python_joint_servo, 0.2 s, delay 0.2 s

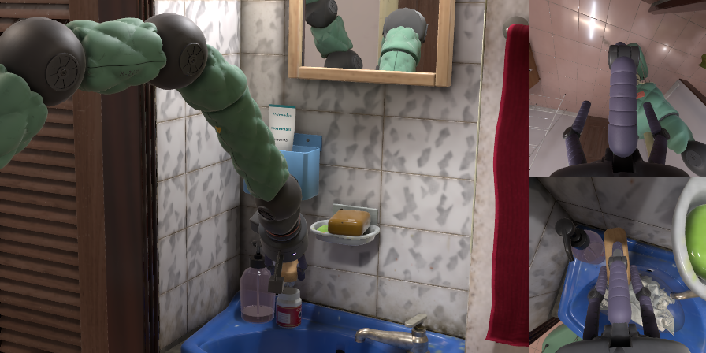R joints 62 25 33 64 81 18 -144, 460 -756 902, 64 -30 -71, -6 -94 34, 42. L joints -34 30 6 84 -17 72 41, 492 -63 1174, 0 0 -100, 0 -100 0, 102. Torso joints 266. Camera -979 -254 1388, 93 -29 -20, -30 -95 1
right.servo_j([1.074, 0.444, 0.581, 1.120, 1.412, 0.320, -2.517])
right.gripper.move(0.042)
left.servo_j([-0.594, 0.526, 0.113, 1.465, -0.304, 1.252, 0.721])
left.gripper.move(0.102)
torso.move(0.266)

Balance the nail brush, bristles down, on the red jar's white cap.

right.servo_j([1.063, 0.553, 0.515, 1.092, 1.485, 0.304, -2.585])
right.gripper.move(0.025)
left.servo_j([-0.594, 0.524, 0.113, 1.467, -0.304, 1.252, 0.721])
